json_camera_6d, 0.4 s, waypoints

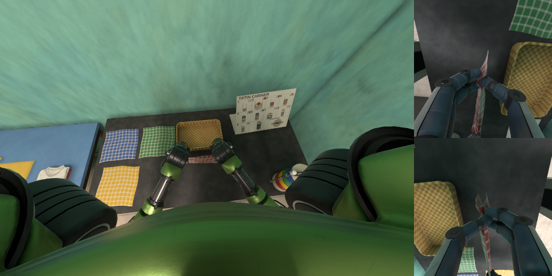R 61 97 813, 0 43 90, 10 90 -43, 0, tips 0 8 140, 12 12 144, -12 10 144. L -128 115 804, 0 44 90, -10 -90 43, 0, tips 0 2 143, 12 -11 145, -12 -10 145. Base. Camera 962, 0 -43 -90
{"right": {"position": [0.061, 0.097, 0.813], "rotation": [0.995, -0.092, 0.042, 0.102, 0.897, -0.430], "gripper": 0.000, "thumb": [0.000, 0.008, 0.140], "index": [0.012, 0.012, 0.144], "middle": [-0.012, 0.010, 0.144]}, "left": {"position": [-0.128, 0.115, 0.804], "rotation": [-0.995, 0.091, -0.044, -0.101, -0.896, 0.433], "gripper": 0.000, "thumb": [0.000, 0.002, 0.143], "index": [0.012, -0.011, 0.145], "middle": [-0.012, -0.010, 0.145]}, "base": [0.000, 0.000, 0.000]}

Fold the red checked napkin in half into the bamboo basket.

{"right": {"position": [0.064, 0.097, 0.813], "rotation": [0.995, -0.091, 0.044, 0.101, 0.897, -0.431], "gripper": 0.000, "thumb": [0.000, 0.019, 0.132], "index": [0.012, 0.000, 0.139], "middle": [-0.012, -0.003, 0.138]}, "left": {"position": [-0.124, 0.115, 0.804], "rotation": [-0.995, 0.090, -0.045, -0.100, -0.895, 0.434], "gripper": 0.000, "thumb": [0.000, -0.006, 0.139], "index": [0.012, -0.004, 0.143], "middle": [-0.012, -0.003, 0.142]}, "base": [0.000, 0.000, 0.000]}
